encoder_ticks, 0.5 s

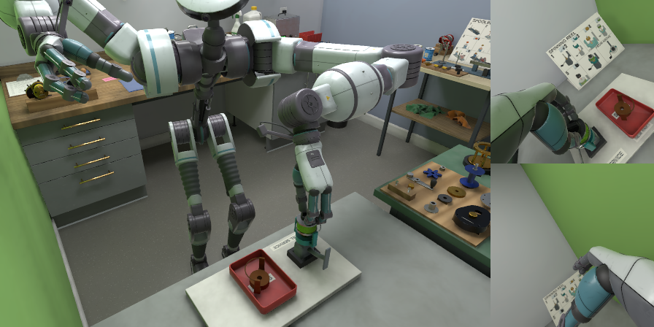R joints 56 140 -25 135 -55 -13 -109, 595 -349 517, 57 73 -38, 82 -54 19, 119, tips 21 -14 152, 30 130 154, 6 130 155. L joints 127 39 -94 116 57 -81 80, 724 46 174, -1 1 -100, -100 0 1, 25, tips 22 -35 153, 34 -81 155, 9 -81 154. Torso joints 378. Base. Camera 1271 -335 735, -78 31 -54, 37 93 0
2682,3643,1764,3583,1426,1904,812,119,21,-14,152,30,130,154,6,130,155,3487,2495,981,3370,2701,1131,2960,25,22,-35,153,34,-81,155,9,-81,154,378,0,0,2048

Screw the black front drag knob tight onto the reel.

2681,3644,1764,3583,1427,1903,812,119,21,-14,152,30,130,154,6,130,155,3527,2566,923,3311,2961,1466,2340,10,23,-50,149,32,-73,153,9,-73,151,378,0,0,2048
